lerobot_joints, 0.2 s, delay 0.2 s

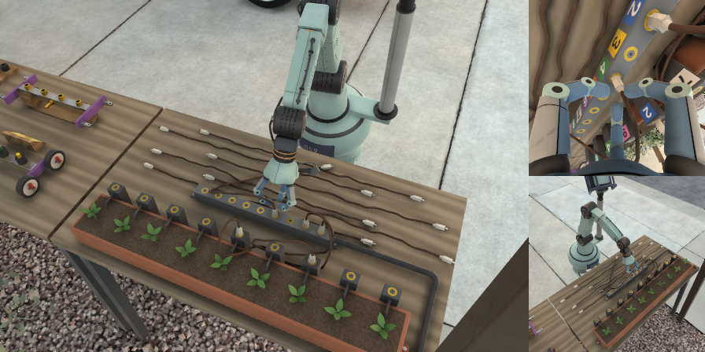R joints -7 6 103 -6 38 10, 524 52 933, 37 0 -93, 93 1 37, 23, tips 0 -19 133, 16 10 132, -17 10 132. Torso joints 123. Base. Camera 1166 354 1908, -57 -30 -77, -42 90 -3
{"j1.pos": -7.1, "j2.pos": 6.3, "j3.pos": 102.7, "j4.pos": -6.2, "j5.pos": 37.9, "j6.pos": 10.0, "grip.pos": 16, "thumb_x.pos": 0.0, "thumb_y.pos": -19.1, "thumb_z.pos": 132.5, "index_x.pos": 16.4, "index_y.pos": 9.8, "index_z.pos": 132.4, "middle_x.pos": -17.0, "middle_y.pos": 9.9, "middle_z.pos": 132.4, "t1.pos": 122.9, "forward.pos": 0.0, "left.pos": 0.0, "turn_left.pos": 0.0}

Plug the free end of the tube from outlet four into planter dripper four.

{"j1.pos": -9.1, "j2.pos": 3.2, "j3.pos": 100.6, "j4.pos": -7.5, "j5.pos": 52.3, "j6.pos": 20.7, "grip.pos": 16, "thumb_x.pos": 0.0, "thumb_y.pos": -19.1, "thumb_z.pos": 132.8, "index_x.pos": 16.4, "index_y.pos": 9.9, "index_z.pos": 132.3, "middle_x.pos": -17.4, "middle_y.pos": 9.8, "middle_z.pos": 132.7, "t1.pos": 122.9, "forward.pos": 0.0, "left.pos": 0.0, "turn_left.pos": 0.0}
